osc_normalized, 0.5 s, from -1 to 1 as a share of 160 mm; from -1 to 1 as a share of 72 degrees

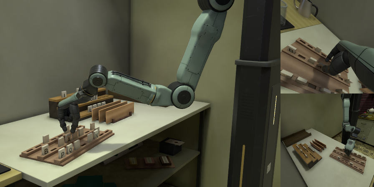R 508 398 77, 5 1 -100, 98 17 5, 7, tips 19 37 149, 21 75 151, 8 52 90, -13 48 80. Base. Camera -456 1198 477, 59 -78 -20, -80 -60 1

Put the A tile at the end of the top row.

[-0.009, 0.036, -0.146, 0.000, 0.002, 0.012, 1.00, 0.001, 0.055, 0.000, 0.008, -0.062, 0.001, 0.000, 0.000, 0.000, 0.000, 0.000, 0.000, 0.000, 0.000, 0.000]
